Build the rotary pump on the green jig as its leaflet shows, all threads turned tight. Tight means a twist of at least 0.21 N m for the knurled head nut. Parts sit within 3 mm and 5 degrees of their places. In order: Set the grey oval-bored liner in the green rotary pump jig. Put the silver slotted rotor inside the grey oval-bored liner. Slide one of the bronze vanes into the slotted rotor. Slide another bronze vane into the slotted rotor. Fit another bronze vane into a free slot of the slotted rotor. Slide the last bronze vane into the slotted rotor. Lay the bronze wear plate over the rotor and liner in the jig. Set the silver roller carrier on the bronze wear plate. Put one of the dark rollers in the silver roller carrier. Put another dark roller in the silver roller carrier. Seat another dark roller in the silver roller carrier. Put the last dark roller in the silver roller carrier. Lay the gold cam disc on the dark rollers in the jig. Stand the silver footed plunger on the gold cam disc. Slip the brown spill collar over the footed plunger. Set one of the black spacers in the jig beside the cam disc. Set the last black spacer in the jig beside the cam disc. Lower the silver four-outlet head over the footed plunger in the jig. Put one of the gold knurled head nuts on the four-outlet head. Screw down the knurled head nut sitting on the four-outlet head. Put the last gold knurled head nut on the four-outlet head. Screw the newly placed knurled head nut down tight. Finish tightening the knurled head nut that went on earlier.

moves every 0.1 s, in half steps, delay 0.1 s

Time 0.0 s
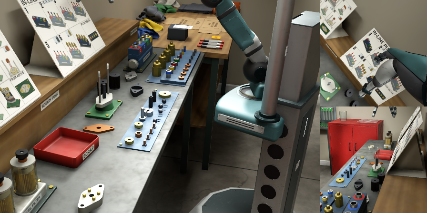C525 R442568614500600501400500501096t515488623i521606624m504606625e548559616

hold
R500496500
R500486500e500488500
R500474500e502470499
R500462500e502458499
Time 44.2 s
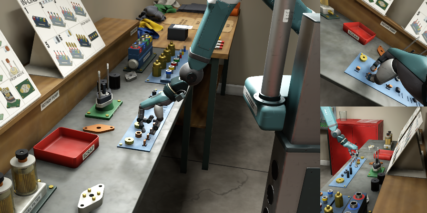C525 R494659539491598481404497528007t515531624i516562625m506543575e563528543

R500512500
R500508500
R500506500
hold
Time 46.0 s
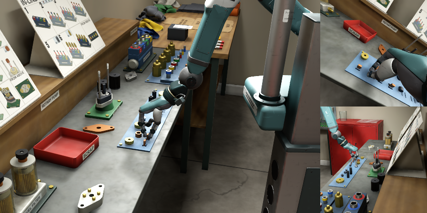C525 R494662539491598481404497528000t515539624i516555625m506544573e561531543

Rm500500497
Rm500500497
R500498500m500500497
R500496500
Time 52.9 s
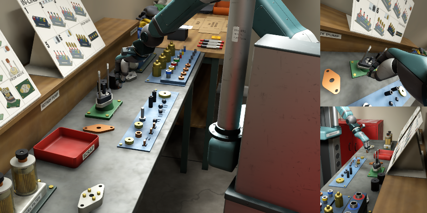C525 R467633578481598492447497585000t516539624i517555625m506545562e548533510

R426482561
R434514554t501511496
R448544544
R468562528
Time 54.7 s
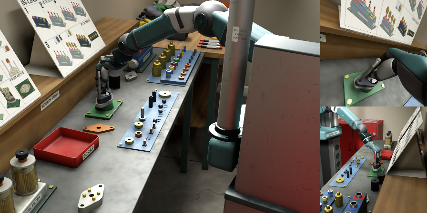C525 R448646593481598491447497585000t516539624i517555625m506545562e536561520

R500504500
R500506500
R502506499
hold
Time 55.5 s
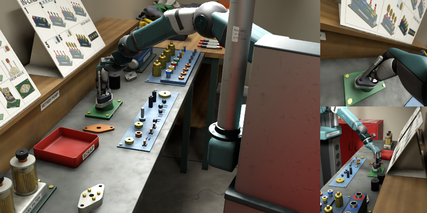C525 R448647593481598491447497585000t516539624i517555625m506545562e536562521

Rt500498500i500502500
Rt500497500i500503500
hold
hold
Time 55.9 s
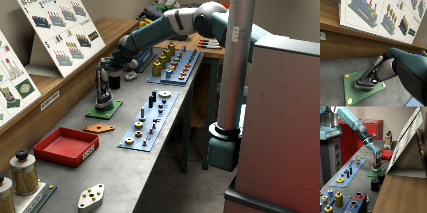C525 R448648593481598491447497585000t516536624i517558625m506545562e536562521

R500488500t500499500m500500502
R500470500t500499500m500499507
R502446499t499495500i499504500m500499505
R502424499m500499507
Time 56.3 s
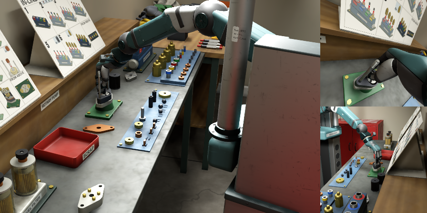C525 R448644593481598491447497585002t516535624i516559625m506544567e536560520

R500408500m500500505
R500396500t500499500m500500505
R503392495m500500502
R507390488499498498500m500500502
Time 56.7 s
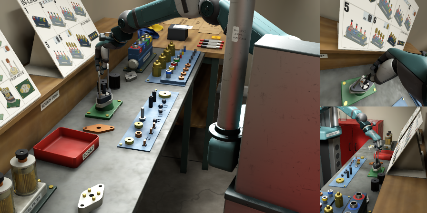C525 R448624594480598491447497585007t515531624i516563625m506544573e539552518

R518414470503492495500
R535454442508484491500
R549498424510480491500
R552534419510478491500
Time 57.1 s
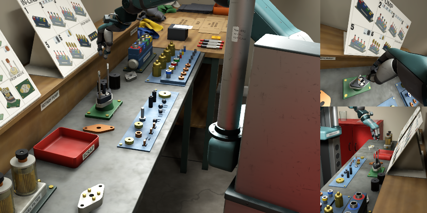C525 R454610585485599494441496580007t515531624i516563625m506544574e544538512

R548556422509478489500
R547566424509478489500
R546566422510480491500
R546566422510480491500
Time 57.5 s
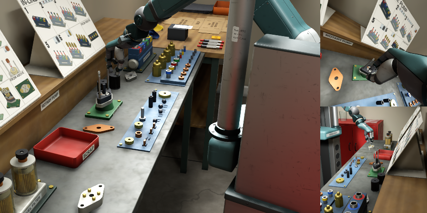C525 R465621569492600500429494570007t515531624i516563625m506544574e550527503

R547566424509478489500
R547566424509478489500
R546564422510478491500
R547566424510478491500
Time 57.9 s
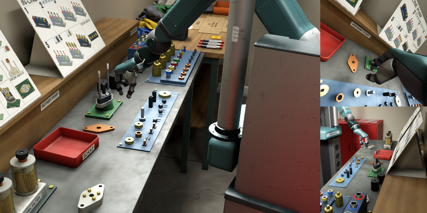C525 R475635554497600507418494557007t515531624i516563625m506544574e552523499

R545566425510478491500
R545564425510476491500
R542560430510478493500
R538552437509480493500
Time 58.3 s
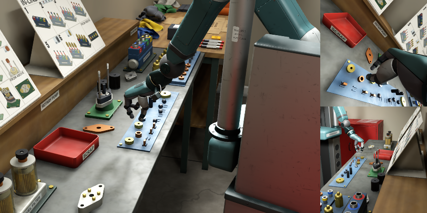C525 R486649539501599515409495542007t515531624i516563625m506544574e551522496

R530540452505486495500
R521530463503488495500
R512520478503492497500
R506508490
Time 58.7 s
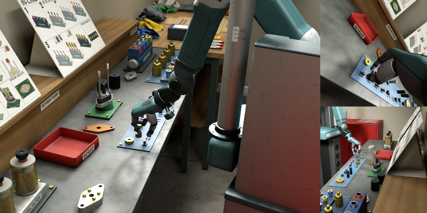C525 R491656530503598519406497533007t515531624i516563625m506544574e548524495

hold
hold
hold
R500510500
R500520500
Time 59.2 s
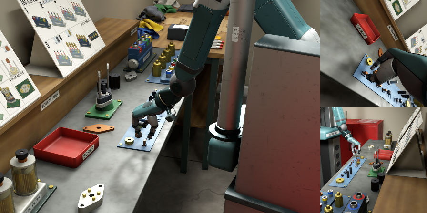C525 R492657529503598520405497531007t515531624i516563625m506544574e548524495

R500522500
R500516500
R500512500
R500510500
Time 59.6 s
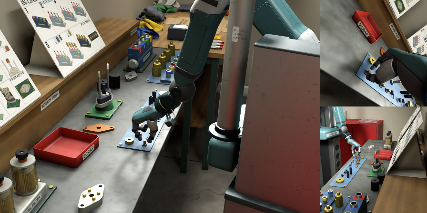C525 R492661529503598520405497531007t515531624i516563625m506544574e545527497

hold
hold
hold
Rt500505500i500495500
hold
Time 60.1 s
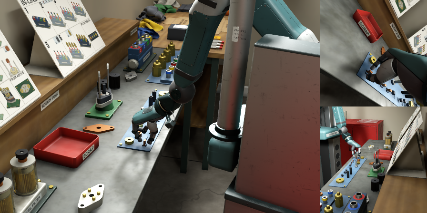C525 R492662529503598520405497531007t515531624i516563625m506544574e544528497

Rt500505500i501495500
Rt500505500i501494500
Rt500504500
Rt500505500i501494500
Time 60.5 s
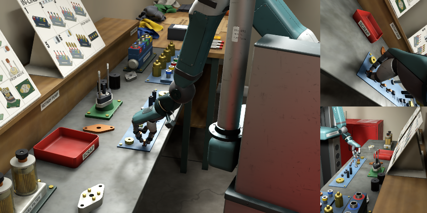C525 R492662529503598520405497531000t515536624i516558626m506544574e544528497

Rt500503499i500496499
Rt501507497i501492497m500500498
Rt501511496i502489495m500500497
Rm500500497
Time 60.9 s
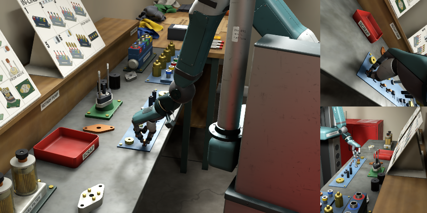C525 R492662529503598520405497531000t515538625i516554626m506544574e544528497

Rt501511496i502489496m500500497
Rm500500497
Rm500500497
R500498500
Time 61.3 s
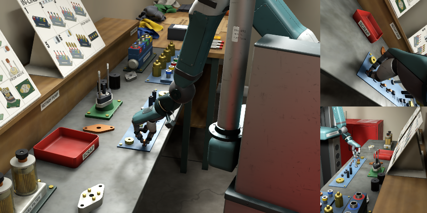C525 R492662529503598520405497531000t515539624i517554626m506544570e544528497

R500494500m500500497
R500490500
R500480500m500500497
R499468498
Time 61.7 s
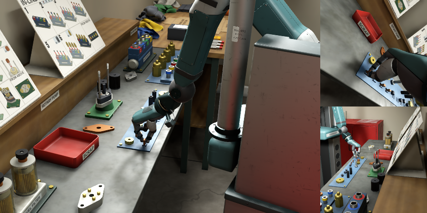C525 R492661529503598520405497531000t515539624i517554626m506544566e545527497

R490454501500498500500m500501498
R473440508501496498500
R458438512501492498500
R446450513503492497500
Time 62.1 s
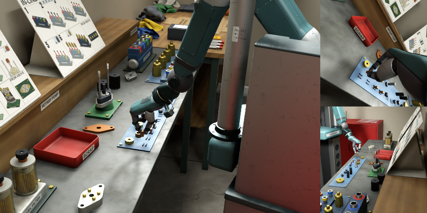C525 R489652530503598520405497530000t515539624i517554626m506545564e550522493

R448468513503492497500
R458478512501494498500
R473486508501496498500
hold
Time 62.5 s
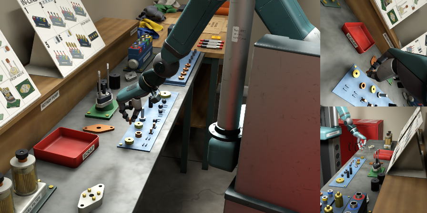C525 R479644533504597522403499524000t515539624i517554626m506545564e550521491

hold
hold
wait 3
R500502500
hold
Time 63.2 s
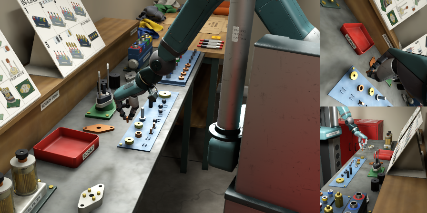C525 R478643533505597522403499523000t515539624i517554626m506545564e550521491

hold
hold
Rt502510497m500500499 B502500501
B506500503
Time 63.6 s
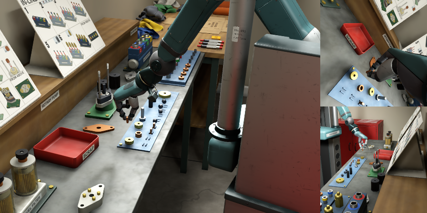C525 R478644533505597522403499523000t515539624i517554626m506545564e550521492

B513500508
B521500513
B529500517
B536501521
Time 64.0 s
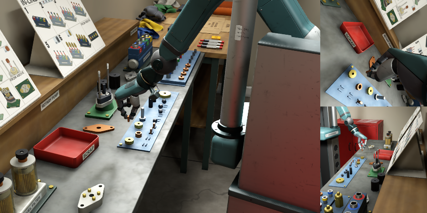C525 R478644536504597522402499521000t516538624i517554626m506545563e551521495

R499500498 B542501525
B548501528
B554501530
B558502534
